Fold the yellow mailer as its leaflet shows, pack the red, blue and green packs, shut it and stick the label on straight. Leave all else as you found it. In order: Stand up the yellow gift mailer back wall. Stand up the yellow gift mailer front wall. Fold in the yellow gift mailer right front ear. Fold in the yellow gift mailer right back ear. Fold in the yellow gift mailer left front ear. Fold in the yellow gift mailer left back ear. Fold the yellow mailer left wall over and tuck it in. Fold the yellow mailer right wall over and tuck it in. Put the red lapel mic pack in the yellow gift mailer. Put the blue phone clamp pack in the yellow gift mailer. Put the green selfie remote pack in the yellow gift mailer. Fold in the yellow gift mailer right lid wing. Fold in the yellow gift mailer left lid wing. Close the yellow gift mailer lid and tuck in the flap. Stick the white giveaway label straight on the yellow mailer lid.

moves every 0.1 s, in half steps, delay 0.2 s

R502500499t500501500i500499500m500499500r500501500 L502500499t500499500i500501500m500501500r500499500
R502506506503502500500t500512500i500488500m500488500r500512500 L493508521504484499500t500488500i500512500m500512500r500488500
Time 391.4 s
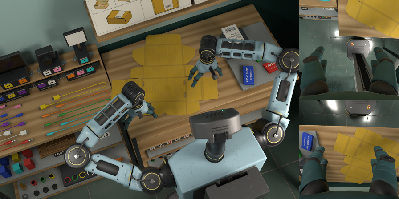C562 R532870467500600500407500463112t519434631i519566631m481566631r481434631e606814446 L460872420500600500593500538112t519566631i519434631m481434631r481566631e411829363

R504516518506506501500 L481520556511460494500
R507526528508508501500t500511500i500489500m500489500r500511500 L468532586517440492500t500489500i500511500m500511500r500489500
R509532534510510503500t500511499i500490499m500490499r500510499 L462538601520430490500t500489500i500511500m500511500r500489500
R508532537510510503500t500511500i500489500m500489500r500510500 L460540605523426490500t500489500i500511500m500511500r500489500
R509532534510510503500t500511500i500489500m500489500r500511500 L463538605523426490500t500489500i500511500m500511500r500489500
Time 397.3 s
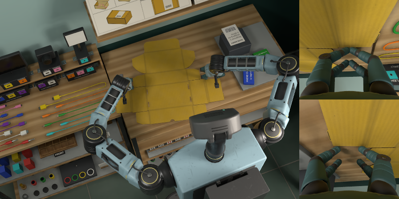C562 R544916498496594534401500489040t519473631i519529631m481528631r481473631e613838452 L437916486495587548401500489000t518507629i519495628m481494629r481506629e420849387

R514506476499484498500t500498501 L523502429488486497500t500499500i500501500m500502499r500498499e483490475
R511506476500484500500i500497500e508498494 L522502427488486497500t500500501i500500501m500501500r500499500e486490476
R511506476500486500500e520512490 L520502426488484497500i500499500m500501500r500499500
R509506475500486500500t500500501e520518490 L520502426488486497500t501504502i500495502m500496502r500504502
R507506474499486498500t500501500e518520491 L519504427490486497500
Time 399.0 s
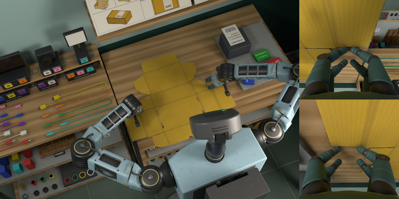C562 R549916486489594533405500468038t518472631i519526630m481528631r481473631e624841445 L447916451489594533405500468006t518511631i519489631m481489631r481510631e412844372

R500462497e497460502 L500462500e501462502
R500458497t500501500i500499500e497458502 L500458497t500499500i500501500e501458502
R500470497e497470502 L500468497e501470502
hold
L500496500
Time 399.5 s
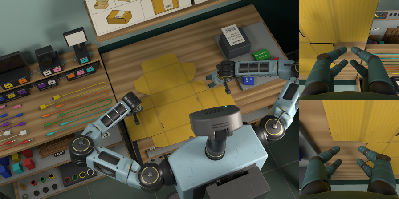C562 R549910486489594533405500468041t519472631i519529631m481528631r481473631e625835445 L447910451489594533405500468008t519512632i519488632m481489631r481510631e412839371

hold
hold
hold
B499499499
B490496495
B476490489
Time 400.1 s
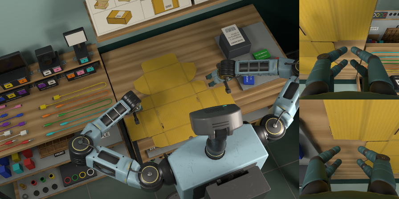C562 R549909486489594533405500468040t519472631i519528631m481528631r481473631e624833445 L447909451489594533405500468007t519511632i519489631m481489631r481510631e412837372

B464486485
B461485484
B469488486
B484493493
hold
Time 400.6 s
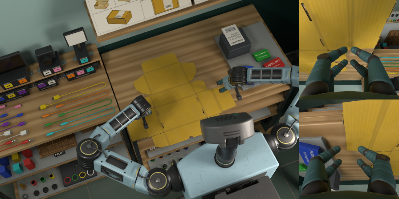C562 R564909475490594533404500471040t519472631i519528631m481528631r481473631e638833432 L460908444490594533404500471007t519511632i519489631m481489631r481510631e421837366

hold
L494504502499500498500
hold
hold
hold
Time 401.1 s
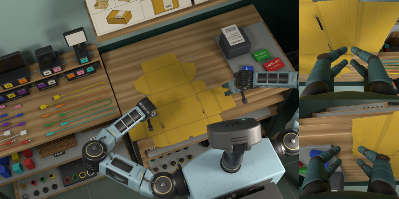C562 R567910473491594533404500472040t519472631i519528631m481528631r481473631e641833428 L463910443491594533404500473007t519511632i519489631m481489631r481510631e425837365

R500500500
hold
hold
hold
R478498472509478488500 L515496519503526498500
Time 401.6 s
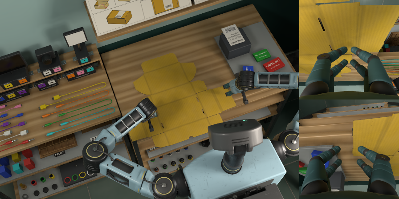C562 R568909472490594533404500473040t519472631i519528631m481528631r481473631e641833428 L464909442491594533404500473007t519511632i519489631m481489631r481510631e425837365

R454498447518456478500 L526496543503552495500
R434498430524438469500 L533494561507572492500
R431498425525434467500e438500538 L535494564507576492500
R432498424524434469500e433504538 L536492566508578491500
R432498424524436469500e421500539 L539492566508578491500
